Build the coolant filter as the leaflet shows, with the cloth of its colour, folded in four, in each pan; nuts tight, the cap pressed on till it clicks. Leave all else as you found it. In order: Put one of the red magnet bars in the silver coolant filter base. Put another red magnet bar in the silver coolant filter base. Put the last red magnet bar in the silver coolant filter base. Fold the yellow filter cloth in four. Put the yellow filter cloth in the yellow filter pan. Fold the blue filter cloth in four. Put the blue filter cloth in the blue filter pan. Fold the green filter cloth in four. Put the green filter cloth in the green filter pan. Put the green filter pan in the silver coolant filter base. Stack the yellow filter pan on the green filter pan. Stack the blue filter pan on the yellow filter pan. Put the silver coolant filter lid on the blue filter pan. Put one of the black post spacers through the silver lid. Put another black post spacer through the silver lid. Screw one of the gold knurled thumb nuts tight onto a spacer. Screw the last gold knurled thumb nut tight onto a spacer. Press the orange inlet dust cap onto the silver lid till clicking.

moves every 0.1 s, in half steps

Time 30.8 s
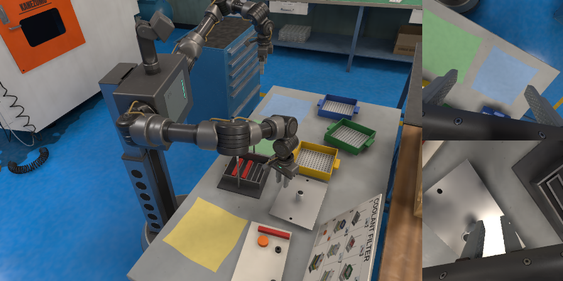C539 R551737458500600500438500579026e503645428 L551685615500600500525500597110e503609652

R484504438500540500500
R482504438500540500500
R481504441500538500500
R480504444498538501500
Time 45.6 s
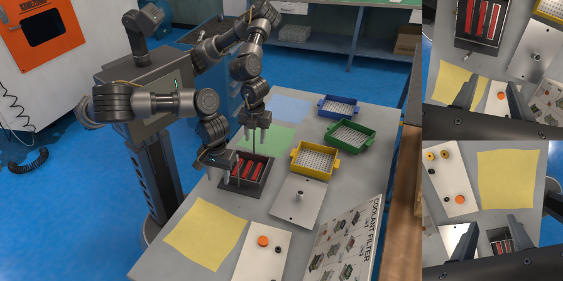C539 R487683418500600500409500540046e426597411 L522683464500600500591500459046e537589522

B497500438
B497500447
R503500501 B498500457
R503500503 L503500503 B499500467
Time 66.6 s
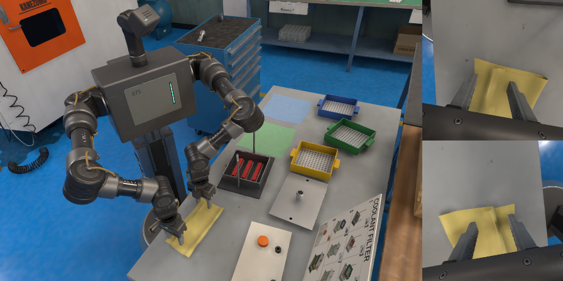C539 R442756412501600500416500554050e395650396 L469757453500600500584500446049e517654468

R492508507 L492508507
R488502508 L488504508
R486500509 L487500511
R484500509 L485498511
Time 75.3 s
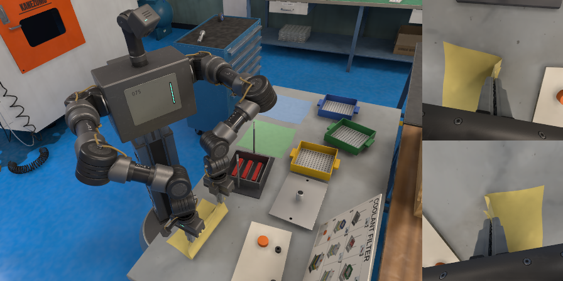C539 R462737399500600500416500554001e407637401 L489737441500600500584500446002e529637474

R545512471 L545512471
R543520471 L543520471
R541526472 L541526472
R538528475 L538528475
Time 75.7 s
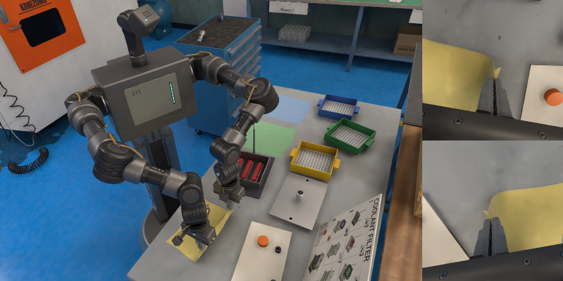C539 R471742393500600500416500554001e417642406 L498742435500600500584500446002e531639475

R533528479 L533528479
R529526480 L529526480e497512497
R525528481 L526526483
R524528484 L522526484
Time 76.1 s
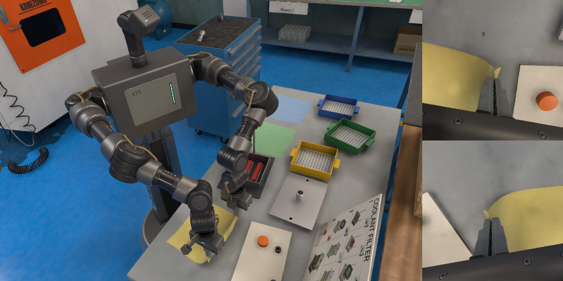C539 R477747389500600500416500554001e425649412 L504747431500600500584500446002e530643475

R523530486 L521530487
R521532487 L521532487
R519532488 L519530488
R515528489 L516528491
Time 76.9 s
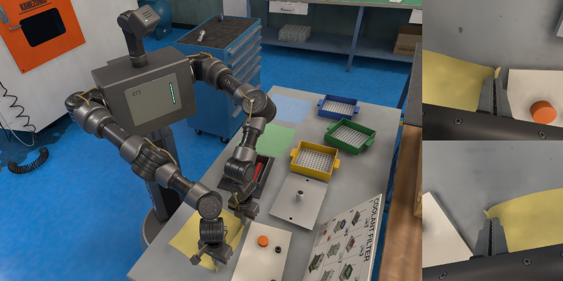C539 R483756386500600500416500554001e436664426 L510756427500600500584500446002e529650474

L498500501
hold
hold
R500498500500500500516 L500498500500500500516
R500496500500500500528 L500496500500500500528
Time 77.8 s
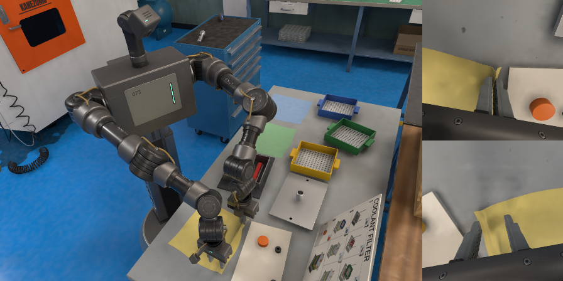C539 R482754386500600500416500554038e435661424 L509754427500600500584500446004e529649474

R483470512 L485470511
R472474517 L475476519
R462484525 L460486526
R452494532501500502503 L451494531e497490497
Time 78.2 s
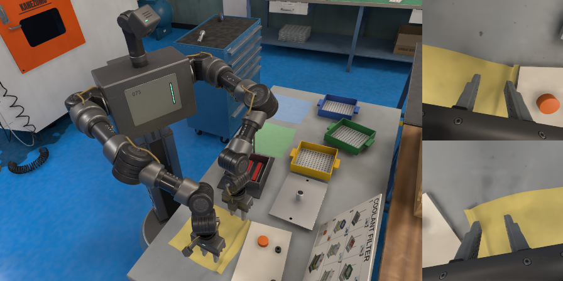C539 R477749389500600500416500554038e426652413 L504749431500600499584500446040e530645475

R448500536 L447502536
R447504536502500499500e437494455 L447504536
R452502532 L452504532
R459504528 L458504526
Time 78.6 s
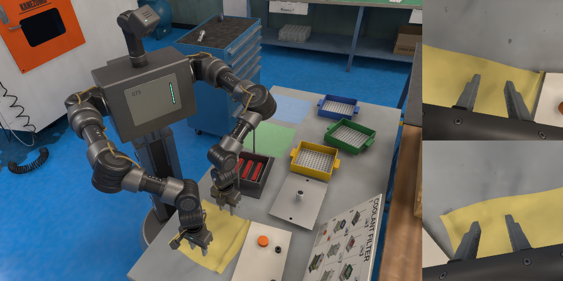C539 R466750397500600500416500554041e414650404 L492750438500600499584499446040e529645474

R469504522 L469504521
R476504516 L478504516
R486502509 L488502508
L495500504
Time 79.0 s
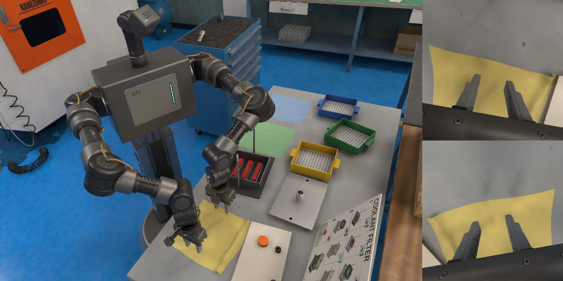C539 R461750399500600500416500554041e409649402 L488750441500600499584500446040e528647473

hold
hold
R509510501 L504508499
R516520503500498500500 L507518496500498500500
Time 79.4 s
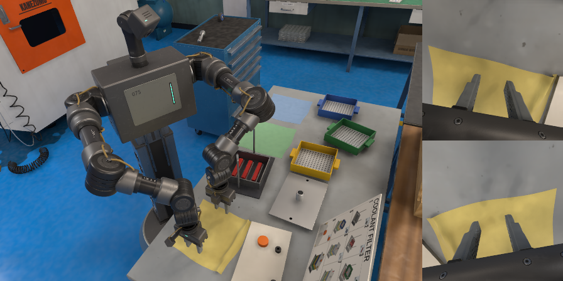C539 R462752399500600500416500554041e409650402 L489751441500600500584500446040e528647473

R516526505 L509526495
R511524503 L507526496
R504520501 L504520499
R503514501 L500514500
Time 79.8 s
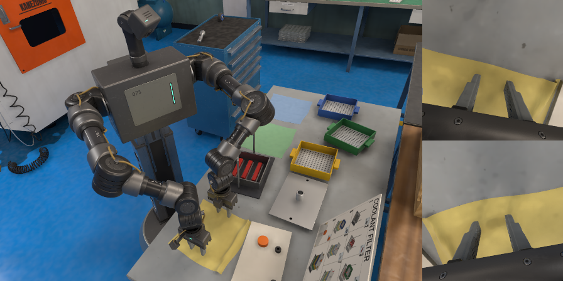C539 R464756400500600500416500554041e412654404 L490756440500600500584500446040e527651473

R501512502 L498512501
R500510500 L500512500
R500510500 L502510499
R500510500 L500508500
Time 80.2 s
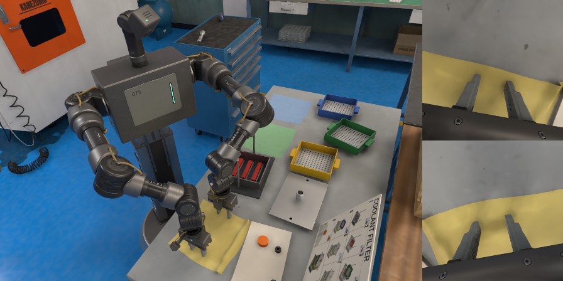C539 R465759400500600500416500554041e413655405 L490759440500600500584500446040e527653473

L498506501
hold
R500500500498500501497 L500502500
R500502500500500500496
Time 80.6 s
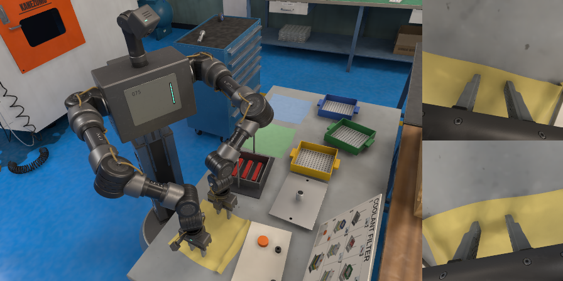C539 R465759400500600500416500554037e413656405 L490759440500600500584500446040e527653473

R500500500500500500509
hold
hold
R500500500500500500497 L500502500500500500497
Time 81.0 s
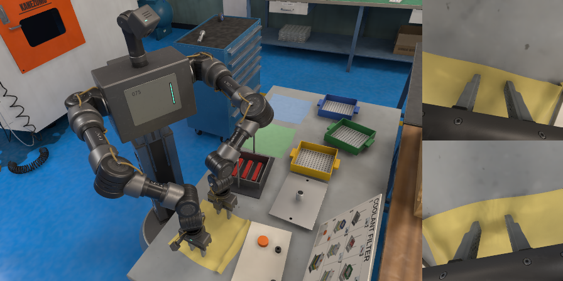C539 R464759400500600500416500554040e413656405 L490759440500600500584500446040e527653473

hold
hold
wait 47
R500500500500500500496 L500502500500500500496
hold
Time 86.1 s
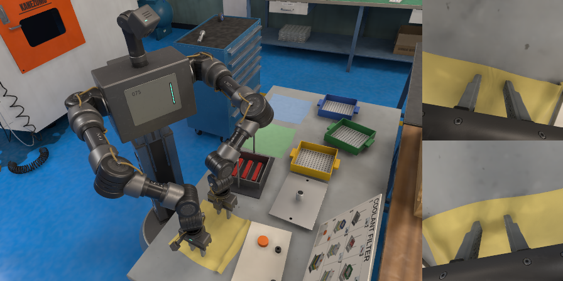C539 R464759400500600500416500554036e413656405 L490759440500600500584500446037e527653473

hold
hold
R500500500500500500497 L501502502500500500497
hold
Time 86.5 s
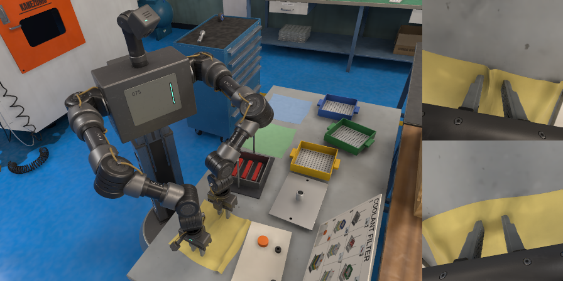C539 R464759400500600500416500554030e413656405 L490759440500600500584500446030e527653473

hold
R500500500500500500497 L500502500500500500497
R500500500500500500497
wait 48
R500500500500500500496 L500502500500500500496
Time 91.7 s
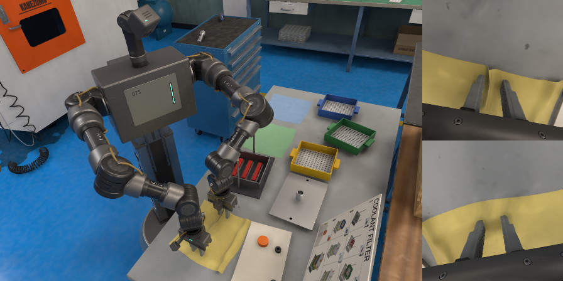C539 R464759400500600500416500554027e413656405 L490759440500600500584500446027e527653473

hold
hold
hold
R499500498500500500497 L501502502500500500497
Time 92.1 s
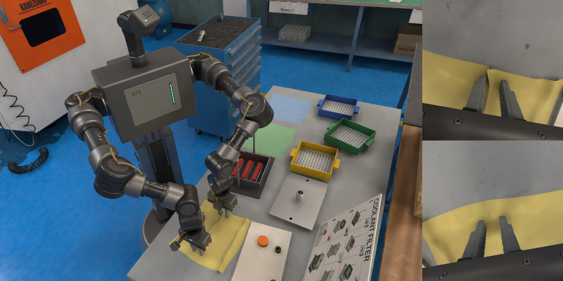C539 R464759400500600500416500554023e413656405 L490759440500600500584500446023e527653473

hold
hold
hold
hold
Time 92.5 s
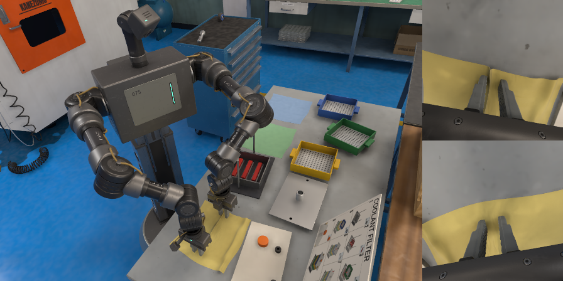C539 R464759400500600500416500554020e413656405 L490759440500600500584500446020e527653473

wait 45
R502500499500500500496 L500502500500500500496
hold
R501500502
hold
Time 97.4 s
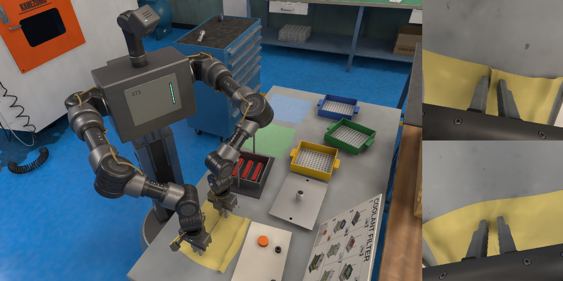C539 R465759400500600500416500554016e413656405 L490759440500600500584500446016e527653473

R500500500500500500497 L501502502500500500497
hold
hold
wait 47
R500500500500500500494 L500502500500500500493
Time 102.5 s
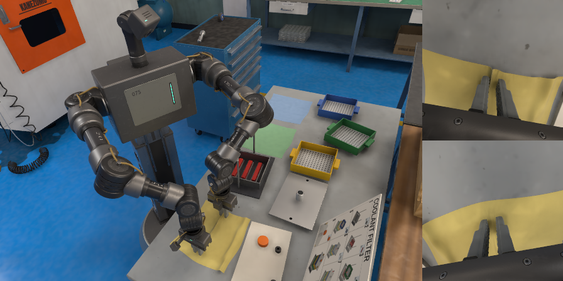C539 R465759400500600500416500554013e413656405 L490759440500600500584500446013e527653473

R500500500500500500494 L500502500500500500493
R500500500500500500494 L500502500500500500493
hold
L501502502500500500495
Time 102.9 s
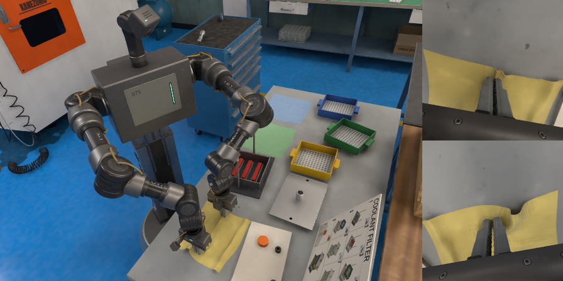C539 R465759400500600500416500554005e413656405 L490759440500600500584500446003e527653473

hold
hold
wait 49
R500492500 L502492499
R500482500 L502482499e499480498
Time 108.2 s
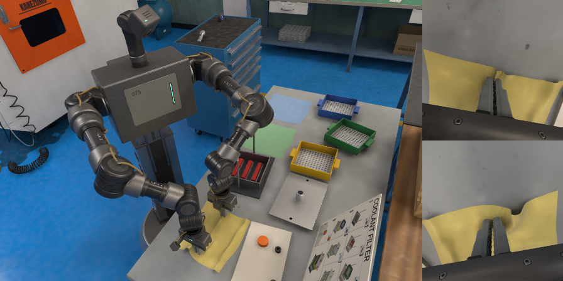C539 R465758400500600500416500554004e413655405 L490758440500600499584500446002e527653473

R500476500500500500495 L500474500
R501474502 L498474501
R499476503 L500476500
R500474500 L500476500
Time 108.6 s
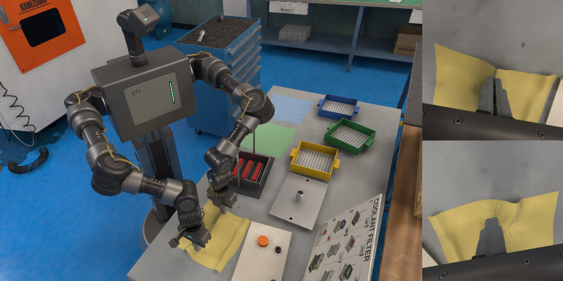C539 R465754400500600500416500554000e412651404 L490754440500600499584500446002e527648473

R500482500 L500482500
L500490500
R501498502
hold
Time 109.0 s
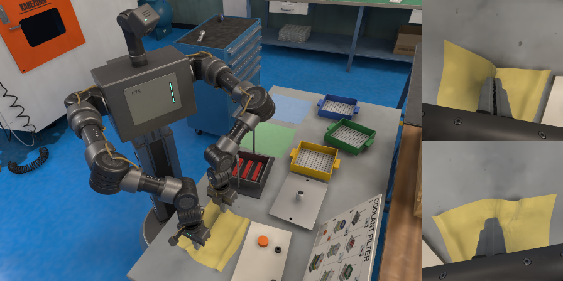C539 R464751400500600500416500554000e412650403 L490751440500600500584500446002e528647473

R500500500 L500500500
R499502503500500500523
R502504508
R505508515500500500539
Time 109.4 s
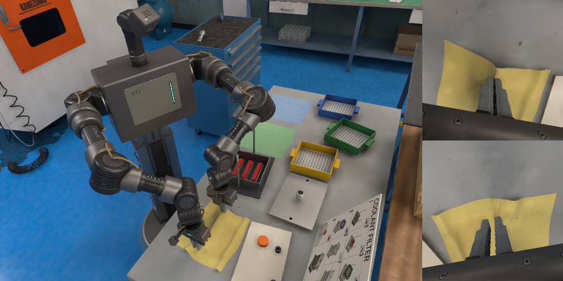C539 R465751400500600500416500554009e412650404 L490751440500600500584500446002e528647473

R507510517
R507510515500500500519
R506512513
R503512510
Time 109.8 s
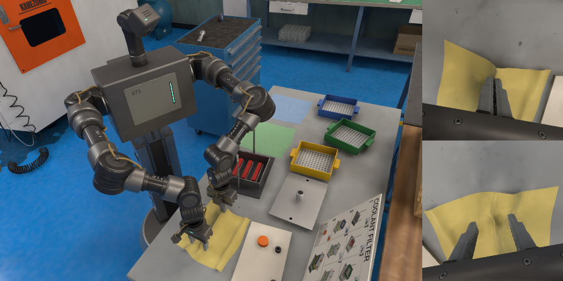C539 R466753404500600500416500554049e414652405 L490751440500600500584500446002e528647473

R502512506
R501510504
R501512502
R501512502
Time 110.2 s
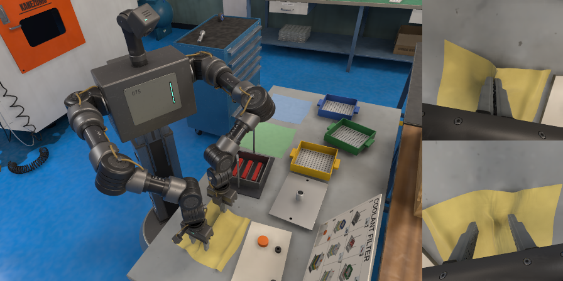C539 R466756405500600500416500554049e415654405 L490751440500600500584500446002e528647473

R501512502
R501510502
R500510500
R500508500
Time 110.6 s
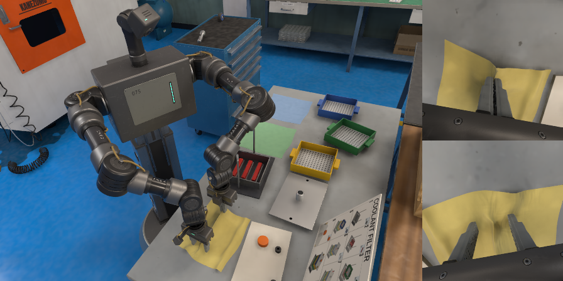C539 R467758405500600500416500554049e415655406 L490751440500600500584500446002e528647473

hold
hold
R500500500500500500494
hold
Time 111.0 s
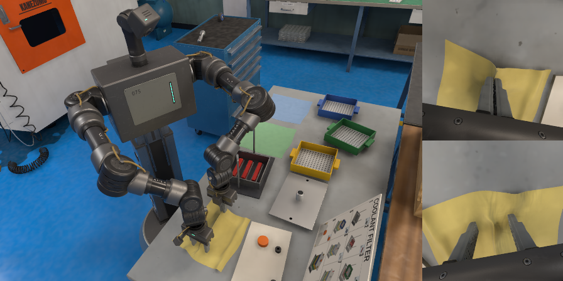C539 R467759405500600500416500554043e415656406 L490751440500600500584500446002e528647473

R497500499500500500490
hold
R499500498500500500492
R499500498
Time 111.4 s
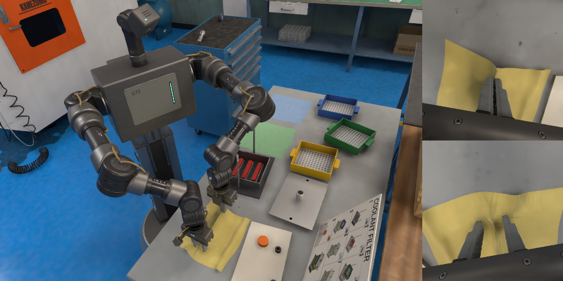C539 R466759404500600500416500554031e415656406 L490751440500600500584500446002e528647473

R499500498500500500494
R497500499
R497500497500500500493
hold
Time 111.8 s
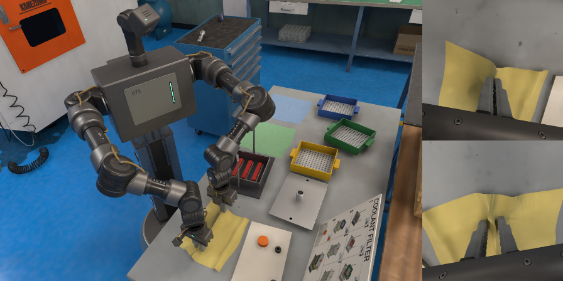C539 R466759404500600500416500554018e415656406 L490751440500600500584500446002e528647473

R499500498500500500494
R499500498
R499500498500500500494
R497500497500500500494
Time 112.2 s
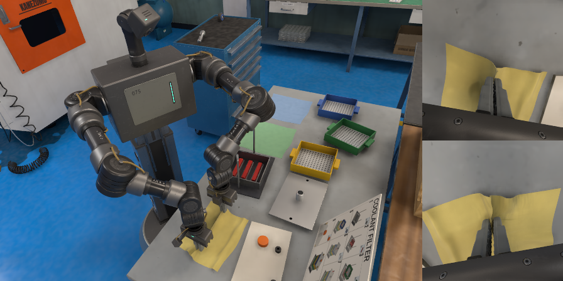C539 R466759404500600500416500554006e415656406 L490751440500600500584500446002e528647473

hold
hold
hold
R500500500500500500490
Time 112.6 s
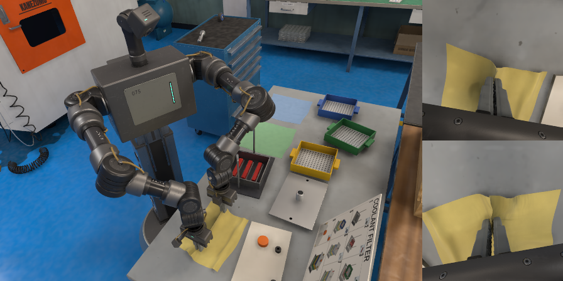C539 R466759403500600500416500554002e414656405 L490751440500600499584500446002e528647473

hold
hold
R499486498 L500496500
R499470498 L500494500
R499458498 L500488500
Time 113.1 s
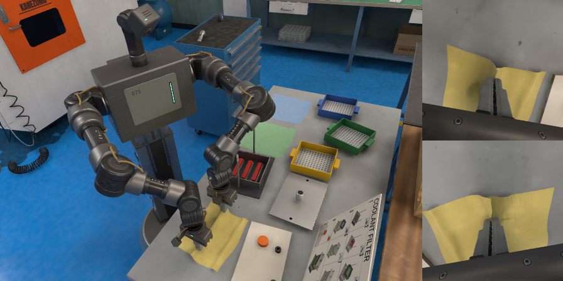C539 R466756403500600500416500554002e414654405 L490750440500600500584500446002e528646473

R500454500 L499484503
R499452498 L500480500
R501452497 L500478500
R500454500 L500474500
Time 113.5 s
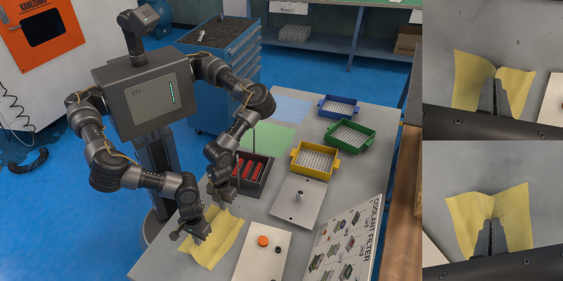C539 R466748403500600500416500554002e412647403 L490747440500600499584500446002e528644474

R500454500 L500468500502500499500
R501452497 L500462500
R499454498 L501458502
R500456500 L501456502
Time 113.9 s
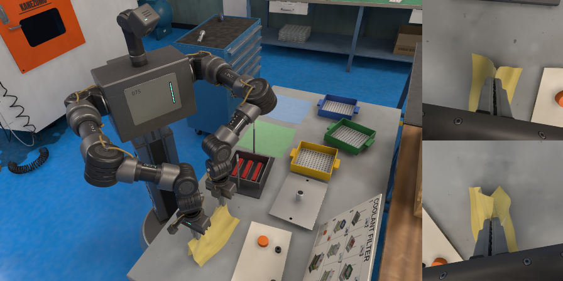C539 R466738403500600500416500554002e411640403 L490740440500600500584500446002e529638474

R500458500 L501454502
R502460499 L501456502e502462506
R502466499 L500458500
R500472500 L500464500
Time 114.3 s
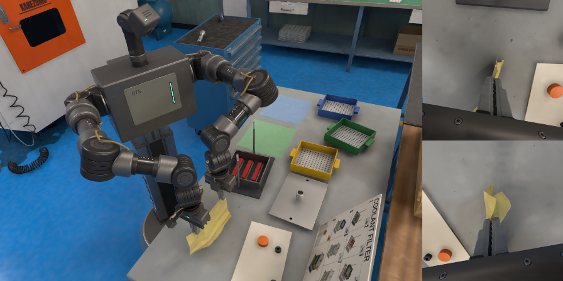C539 R466730403500600500416500554002e410635403 L490731440500600500584500446002e530631475

R500480500 L500472500
R500488500 L500484500
hold
R500500500
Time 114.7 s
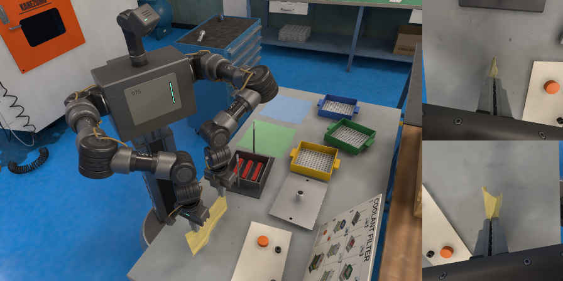C539 R466726403500600500416500554002e410633403 L490726440500600500584500446002e530628476

hold
hold
hold
hold
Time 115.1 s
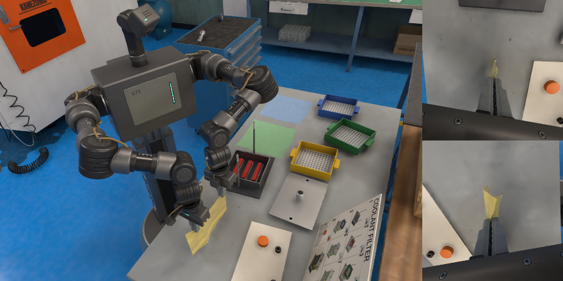C539 R466726402500600500416500554002e410633403 L490726440500600500584500446002e530629476

hold
hold
hold
hold
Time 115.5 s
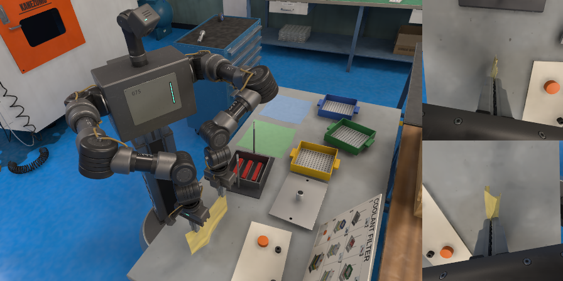C539 R466726402500600500416500554002e410633403 L490726440500600500584500446002e530629476

hold
hold
hold
hold
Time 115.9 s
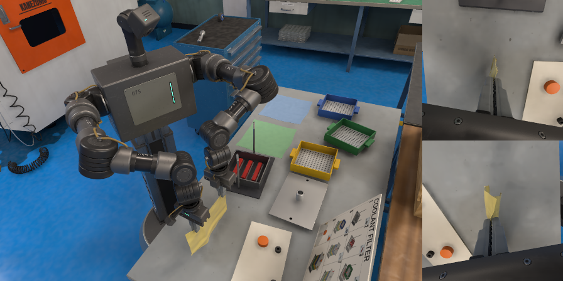C539 R466726402500600500416500554002e410633403 L490726440500600500584500446002e530629476

hold
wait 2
R493510504 L494510506
R484522509497500499500 L485522511499500498500
R479528513497500497500 L479528513
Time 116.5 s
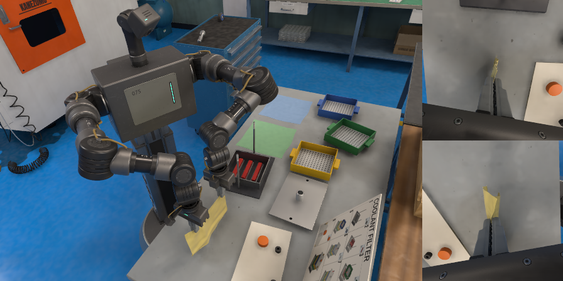C539 R465728403500600500416500554002e409634402 L488728441501600500584499446002e529630475

R477526514 L477526514497500497500
R475524514499500496500 L476524516
R476522516 L476522516497500497500
R474520517499500496500 L474522517
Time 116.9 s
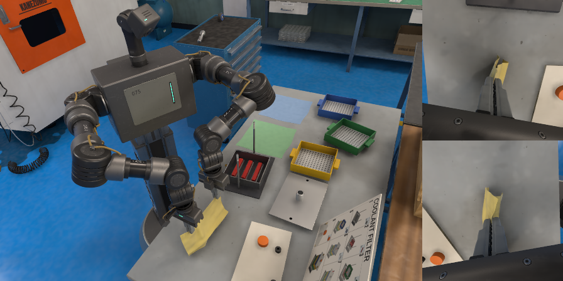C539 R460733406503600498416503554002e404637399 L484733444503600498584497446002e527634473

R472520517497500497500 L475522519499500496500
R472522517 L474522517
R476522516499500498500 L474522517499500496500
R477524514499500496500 L476522516e477514486
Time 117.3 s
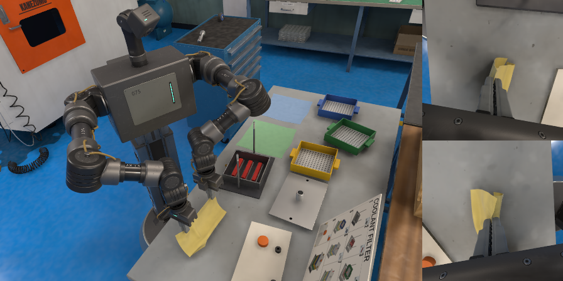C539 R454738410505600497416506554002e399640397 L478738447505600497584494446002e523638470

R476524516 L478524516497500497500e477512486
R476526516497500497500 L478524516
R477526514 L478526516499500496500
R477526514499500496500 L478528516499500496500
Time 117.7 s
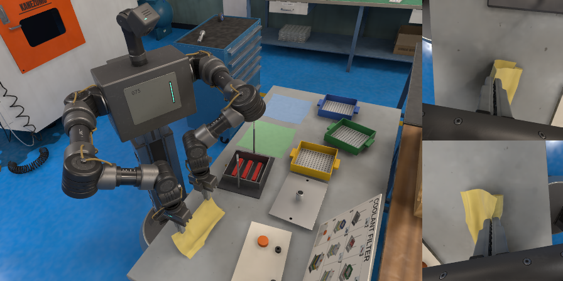C539 R450743413507600495416508553002e396644396 L473743450507600496584492447002e518642468

R477524514 L479526513
R479524513499500498500 L479522513497500499500
R481522512497500499500 L481520512
R485520511 L483520512499500498500
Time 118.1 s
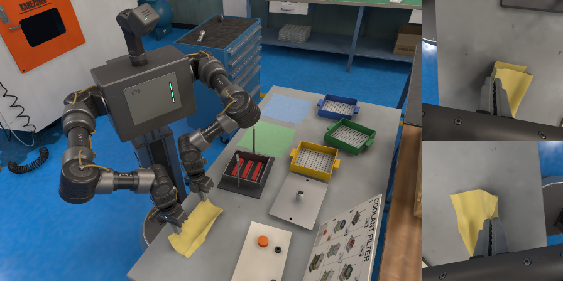C539 R445748416509599495416510553002e393648395 L469748453508599494584490447002e513646466

R485518511499500498500 L483520512499500496500
R482520510499500496500 L483520512
R480520511 L483520512
R483520512 L483520512499500498500
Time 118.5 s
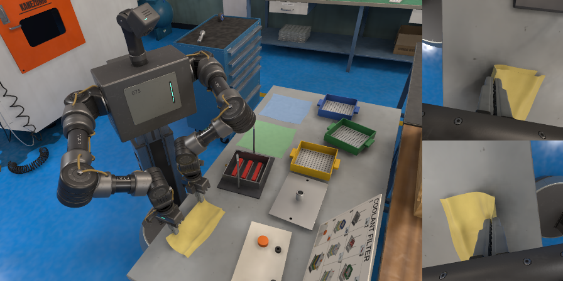C539 R442753418510599494416512553002e390652395 L465753455510599494584488447002e509651464

R485520511497500499500 L485520511
R485520511 L487518511499500496500
R486516509499500498500 L486518509
R490510503499500498500 L491510505
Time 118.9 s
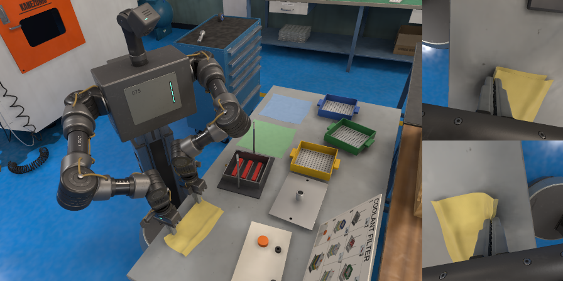C539 R439756420511599493416513553002e388655394 L462757457512599493583486447002e504655463

R496504501
hold
hold
hold
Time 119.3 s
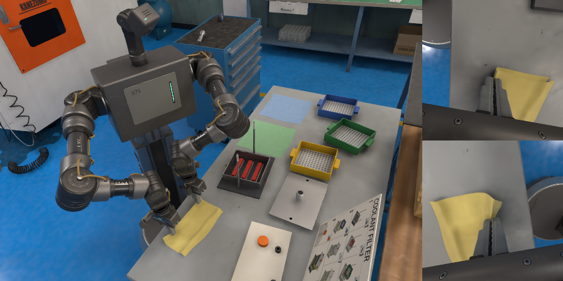C539 R438757420512599493416514553002e388656394 L462757457512599493584486447002e504655463

hold
R498500501500500500511 L498498501500500500511
R500498500500500500523 L500498500500500500523
hold
